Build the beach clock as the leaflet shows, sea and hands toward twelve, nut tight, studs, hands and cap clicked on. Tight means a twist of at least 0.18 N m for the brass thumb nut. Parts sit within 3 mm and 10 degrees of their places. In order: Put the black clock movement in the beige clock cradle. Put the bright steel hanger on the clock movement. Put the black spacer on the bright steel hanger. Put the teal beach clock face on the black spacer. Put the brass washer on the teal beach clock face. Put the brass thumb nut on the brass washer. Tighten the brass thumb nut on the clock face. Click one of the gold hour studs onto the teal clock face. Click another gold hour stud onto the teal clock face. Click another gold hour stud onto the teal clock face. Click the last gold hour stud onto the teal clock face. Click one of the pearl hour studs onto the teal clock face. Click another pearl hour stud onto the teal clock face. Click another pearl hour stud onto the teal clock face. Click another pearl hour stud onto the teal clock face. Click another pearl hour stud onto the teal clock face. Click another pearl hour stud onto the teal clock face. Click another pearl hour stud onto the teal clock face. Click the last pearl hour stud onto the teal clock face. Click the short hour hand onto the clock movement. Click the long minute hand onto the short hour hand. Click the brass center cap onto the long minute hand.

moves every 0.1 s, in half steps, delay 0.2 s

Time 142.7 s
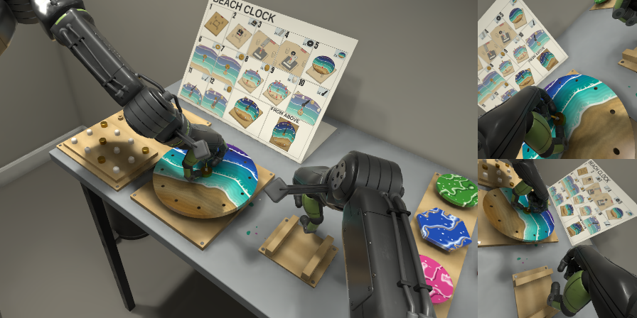C543 R536626347500600500487500599010t517529606i517565607m506543574r490540566l478539560e528579249 L491637381501600500437500422017t517475607i517431608m506456574r490460566l479461559e417555400

hold
L496498499
hold
L498498498
L498498498
L496498497t501495500i501506500
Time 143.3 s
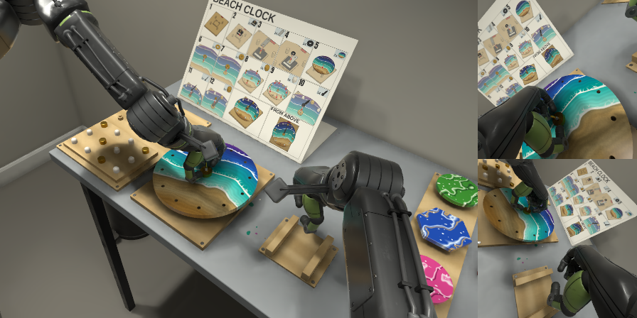C543 R536626347500600500487500599010t517529606i517565607m506543574r490540566l478539560e528579249 L491637381500600500439500421017t517475607i517431608m506456574r490460566l479461559e418555399

hold
L498498500t500496500
Lt499500500i500501499
Lt500496498i501507497m500500499r500500499l500500499
Lt501489495i502513493m500500497r500500497l500500497
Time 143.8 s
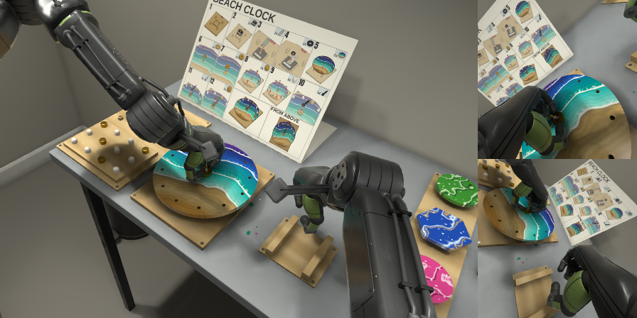C543 R536626347500600500487500599010t517529606i517565607m506543574r490540566l478539560e528579249 L490637381500600500439500421011t517472607i518435608m506456574r490460565l479461559e418555399

Lt502483492i503518490l501500497
Lm500500497r500500497
L498498500500508500500t502482492i504519490m500500497r500500497l501499498
L498498500500522500500t502482491m500500497l501500498
L498500500500532500500m500500497r500500497l500500498
L498500500500536500500m500500497r500500497l500500498
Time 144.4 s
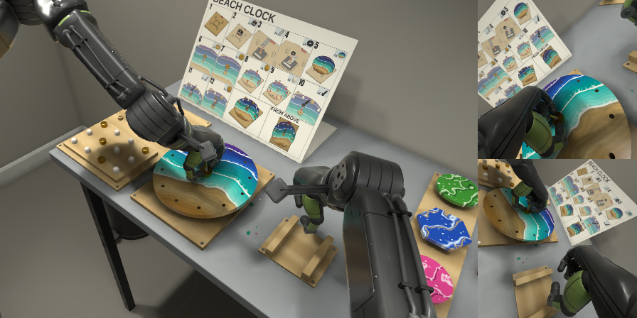C543 R536626347500600500487500599010t517529606i517565607m506543574r490540566l478539560e528579249 L490637381500600500433500426010t518471607i517436608m506456569r490460561l479460555e416555401

L498500498500536500500
L498500498500536500500m500500497r500499498l500499498
L498500500500538500500e478502511
L500500500500538500500
L500500498500536500500t500482491m500499498r499499499l500499499
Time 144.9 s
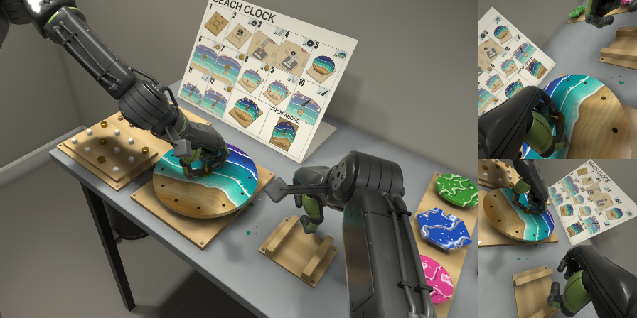C543 R536626347500600500487500599010t517529606i517565607m506543574r490540566l478539560e528579249 L491637381500600500412500453010t519471607i517436608m506456565r491459558l479460552e409556405

L498500498500536500500e477524518
L498500498500536500500
L498500498500536500500i504519489r500499499l500499499
L498500498500536500500
L498500498500536500500
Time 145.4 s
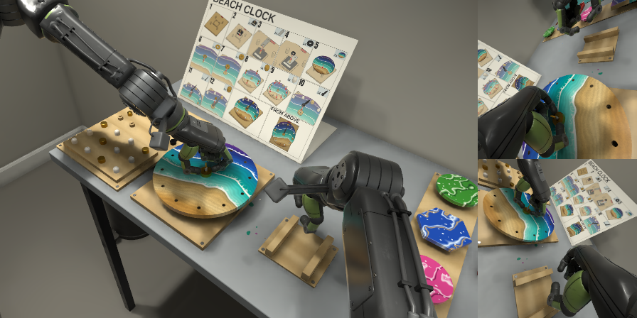C543 R536626347500600500487500599010t517529606i517565607m506543574r490540566l478539560e528579249 L491637381500600500401500486010t519471607i517436608m506455563r490458556l478459551e403560408

L498500500500536500500
L498500500500538500500
L500500500500538500500
L500502498500536500500
L498502498500536500500
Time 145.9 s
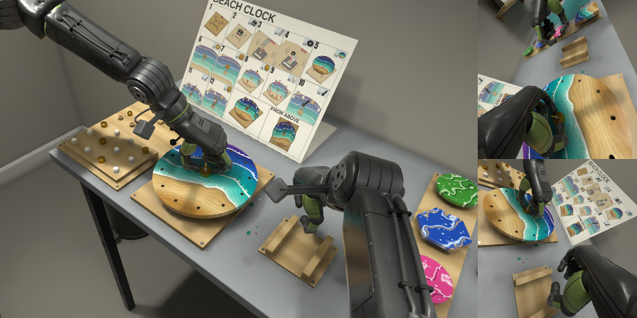C543 R536626347500600500487500599010t517529606i517565607m506543574r490540566l478539560e528579249 L491637381500600500402500521011t520471607i518436608m506455563r490458556l478458551e401563410

L498502498500538502500
L498502498500538502500
L498502498498538500500
L498502498498532500500
L498502498500522500500
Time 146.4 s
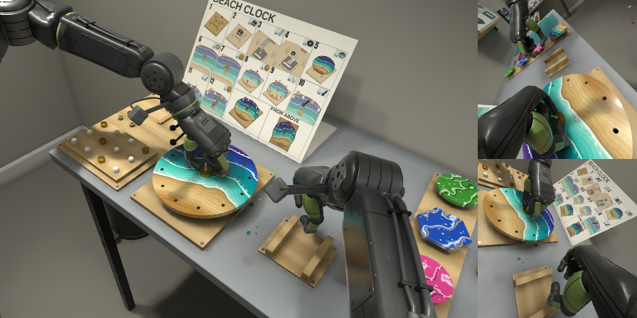C543 R536626347500600500487500599010t517529606i517565607m506543574r490540566l478539560e528579249 L491637381500600500415500553011t520472607i518436608m506455563r490458556l478458551e401573412

L498502498500516500500
L498502498500514500500
L498498498500496500500t496482491r500499500
hold
hold
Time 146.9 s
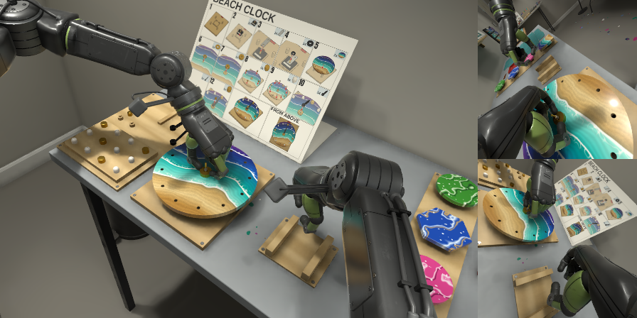C543 R536626347500600500487500599010t517529606i517565607m506543574r490540566l478539560e528579249 L492637381500600500421500561010t521471607i518436609m506455563r490458556l478458551e402576413

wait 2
Lt498485493i503516491
Lt499494497i501506497
Lt500501500i500499500
Lt500503501i500497500
Lt499506501i499495500
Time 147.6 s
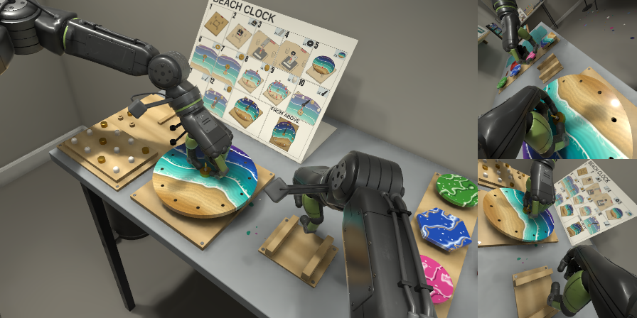C543 R536626347500600500487500599010t517529606i517565607m506543574r490540566l478539560e528579249 L491637381500600500420500560011t520472607i517436609m506455563r490457556l478458551e402575413

hold
Lt499502499i499496500m500500501r500500501l500500501
Lt499499499i500498499m500501505r500502504l500502504
L498498500500496500500t498498499i500500499m500502507r500501503l500501503
L498498500502474500500m500501507r500502506l500501504
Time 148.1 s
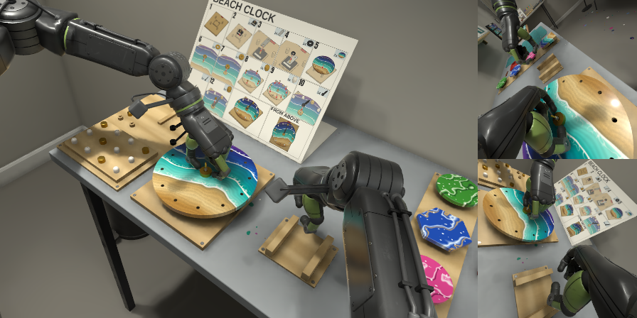C543 R536626347500600500487500599010t517529606i517565607m506543574r490540566l478539560e528579249 L492637381500600500420500560019t519477607i517431609m506455563r490457556l478458551e402576413

L498498500502448500500m500500506r500500504e496442489
L496498497500438500500m500499504r500500504l501502504
L496496497500440500500r500500502
L496498497500442500500m500500501r500500502l501501503e508468487
L496500497500438500500m500500501r500500502e506508501
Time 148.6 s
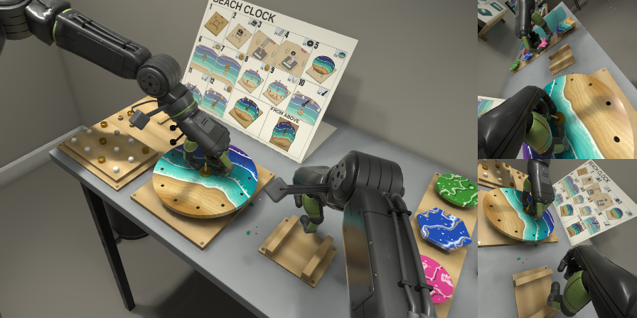C543 R536626347500600500487500599010t517529606i517565607m506543574r490540566l478539560e528579249 L491637381500600500405500532016t517475607i517431608m506457573r490459563l478460556e401566411

L496500499500430500500r500500502e516522503
L498496502500436498500r500501501
L500496500500466498500
L500496498500490500500
hold
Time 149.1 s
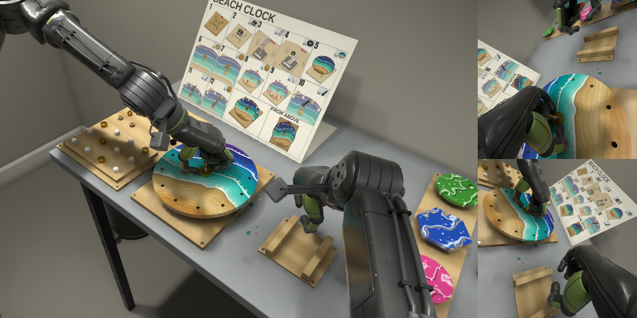C543 R536626347500600500487500599010t517529606i517565607m506543574r490540566l478539560e528579249 L491637381500600500404500472016t517475607i517431608m506456574r490460566l479461559e404564409

hold
hold
L496500499t500495500i500505500
hold
Li501505500
Lt500502500i501505500
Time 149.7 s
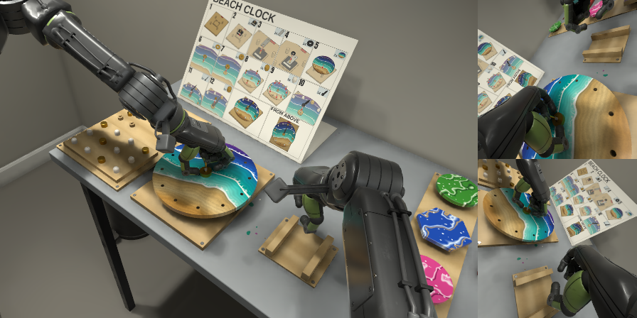C543 R536626347500600500487500599010t517529606i517565607m506543574r490540566l478539560e528579249 L491637381500600500405500470013t517473607i517433608m506456574r490460566l479461559e404564409

Lt500496498i501506497m500500499r500500499l500500499
Lt501488494i502512493m500500497r500500497l500500498
L496498499500502500500t502482492i503516490l501500497
L498498500500516500500m500500497r500500497
L498498500500532500500t502481491i504518490m500500497r500500497l501499497
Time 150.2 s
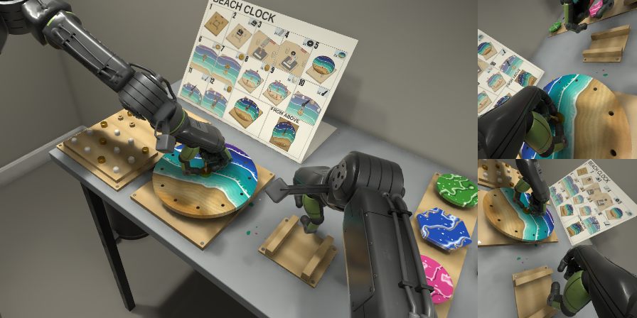C543 R536626347500600500487500599010t517529606i517565607m506543574r490540566l478539560e528579249 L491637381500600500404500470011t517472606i518436608m506456572r490460564l479461558e404564409

L498498498500538498500m500500497r500500497
L498498498500538498500m500500497r500500497l500500498
L498500498500538500500m500500497r500500497l500500498
L501500496500536500500e498504502
L499500496500524500500t497482490m500500497r500499498l500499498
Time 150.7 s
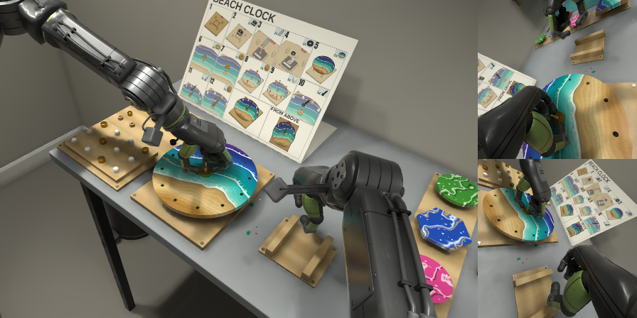C543 R536626347500600500487500599010t517529606i517565607m506543574r490540566l478539560e528579249 L491637381500600500400500499010t522471607i517436608m506456568r491460560l479460554e400565411

hold
hold
Lt496482491m500499498r499499499l500499499
L499500496500504500500
L499500496500518500500
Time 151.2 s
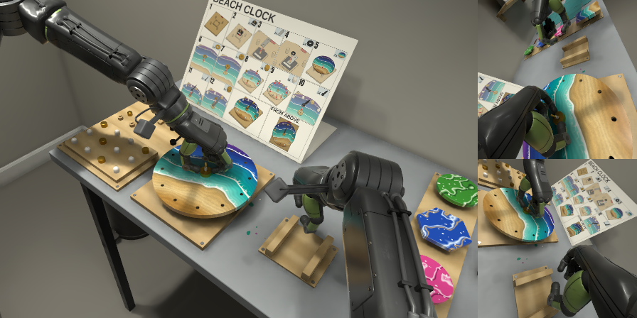C543 R536626347500600500487500599010t517529606i517565607m506543574r490540566l478539560e528579249 L491637381500600500401500513010t522471607i517436608m506456564r491459558l479459552e400565411

L498500498500530500500t495482491i504519489r500499499
L498500498500522500500
hold
hold
L498500498502518500500
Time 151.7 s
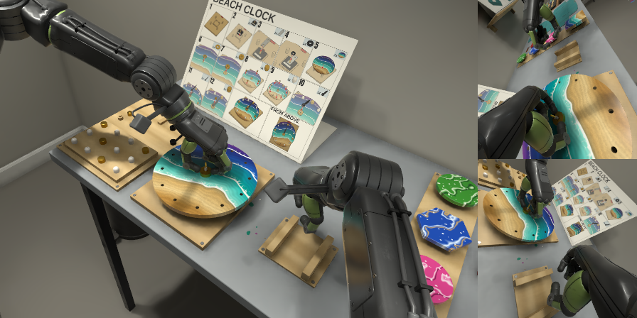C543 R536626347500600500487500599010t517529606i517565607m506543574r490540566l478539560e528579249 L491637381500600500404500527010t522471607i518436608m506455563r490458556l478459551e400568412

L498500498500532500500
L498500500500524500500
hold
Lt494482490i504519488r500499499
hold
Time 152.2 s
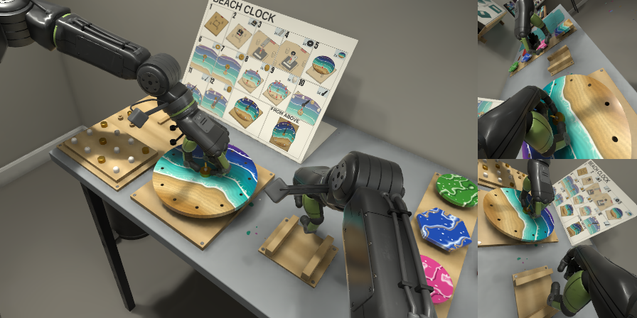C543 R536626347500600500487500599010t517529606i517565607m506543574r490540566l478539560e528579249 L491637381500600500409500541010t522471607i518436608m506455563r490458556l478459551e400572412

L498500500500504500500
L498502500500518500500
L498502500500530500500
L498500500500522500500
L498500500500510500500
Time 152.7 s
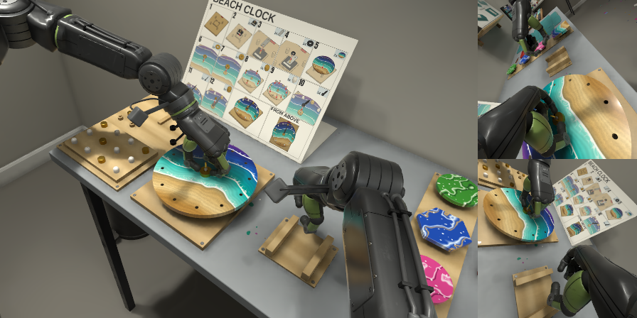C543 R536626347500600500487500599010t517529606i517565607m506543574r490540566l478539560e528579249 L491637381500600500412500548010t521471607i518436608m506455563r490457556l478459551e401574413

hold
hold
L498502500500518500500e512508498
L500502498500532500500t493482490
L500502498500524500500
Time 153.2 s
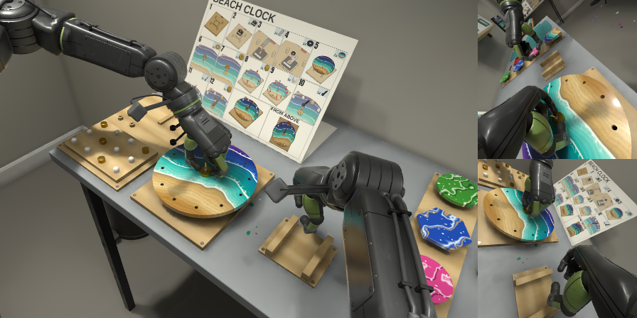C543 R536626347500600500487500599010t517529606i517565607m506543574r490540566l478539560e528579249 L491637381500600500417500555010t521471607i518436608m506455563r490457556l478459551e402576413

hold
hold
L498498500500500500500
hold
hold
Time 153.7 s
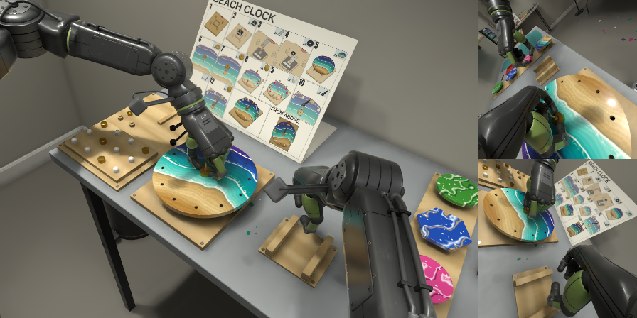C543 R536626347500600500487500599010t517529606i517565607m506543574r490540566l478539560e528579249 L491637381500600500424500565010t520471607i518436608m506455563r490457556l478459551e403577413

hold
L498498500500500500500
hold
hold
hold
Lt496482491i503518489
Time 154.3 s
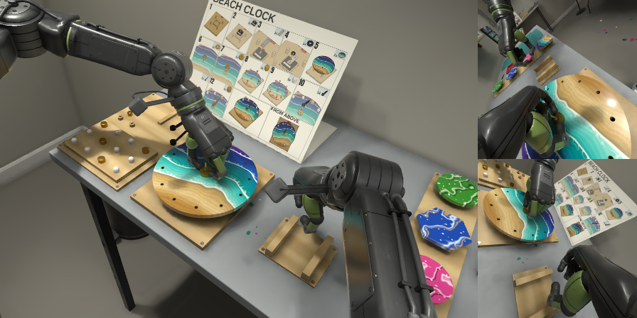C543 R536626347500600500487500599010t517529606i517565607m506543574r490540566l478539560e528579249 L491637381499600500423500564010t520471607i518436608m506455563r490457556l478459551e403577413

Lt497491496i502510496
Lt500501500i499500500
Lt500503500i497498500
Lt500505501i498495500
hold
L498498498t500502500
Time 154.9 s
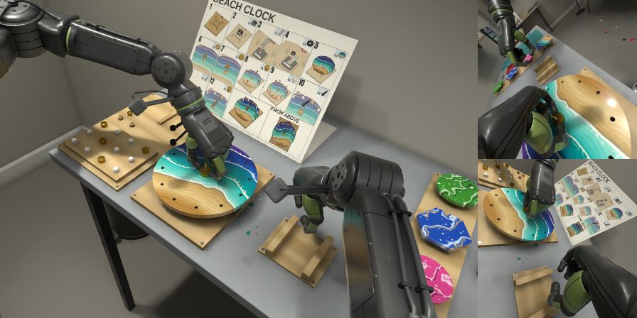C543 R536626347500600500487500599010t517529606i517565607m506543574r490540566l478539560e528579249 L491637381499600500424500565014t520474607i518434608m506455563r490457556l478459551e403577413

Lt499500499m500501505r500502504l500500503
Lt498499498m500502507l500501503
Lm500501509r500502507l501502506
Lm500500506l500501504
Li499500499m500499504r500500504l500500503
